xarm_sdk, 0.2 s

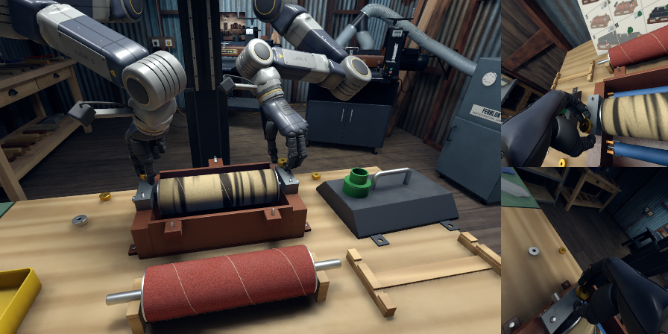R 422 -143 116, 0 0 -100, -90 -44 0, 27, tips 15 26 124, 24 69 126, 7 68 125, -10 40 66, -22 40 58. L 418 154 116, 0 -1 -100, -85 -53 0, 28, tips 15 -25 125, 24 -69 125, 6 -68 125, -10 -41 65, -21 -39 59. Base. Camera 931 -14 397, -86 16 -48, 18 98 0
right.set_servo_cartesian([421.9, -143.0, 116.2, 179.8, 0.0, -63.6])
right.set_gripper_position(243)
right.move_thumb(15.4, 26.0, 124.1)
right.move_index(24.0, 68.6, 125.6)
right.move_middle(6.5, 68.2, 125.1)
right.move_ring(-9.6, 40.4, 65.8)
right.move_little(-21.7, 39.7, 58.4)
left.set_servo_cartesian([417.6, 154.3, 116.4, 179.9, -0.3, -58.0])
left.set_gripper_position(248)
left.move_thumb(14.8, -25.4, 124.5)
left.move_index(24.2, -68.7, 125.0)
left.move_middle(6.5, -68.0, 124.9)
left.move_ring(-9.7, -40.7, 65.2)
left.move_little(-21.5, -39.5, 59.0)
base.move(0.0, 0.0, 0.0)

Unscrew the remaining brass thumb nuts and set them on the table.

right.set_servo_cartesian([421.9, -143.6, 116.3, 180.3, -0.2, -85.3])
right.set_gripper_position(245)
right.move_thumb(15.7, 26.3, 124.1)
right.move_index(24.0, 68.3, 125.6)
right.move_middle(6.5, 68.3, 125.1)
right.move_ring(-9.7, 40.4, 65.3)
right.move_little(-21.2, 39.3, 59.3)
left.set_servo_cartesian([418.6, 155.4, 116.7, 179.9, -0.3, -79.5])
left.set_gripper_position(250)
left.move_thumb(15.1, -25.3, 124.5)
left.move_index(24.3, -68.7, 125.0)
left.move_ring(-9.8, -40.2, 65.5)
left.move_little(-21.3, -39.5, 58.8)
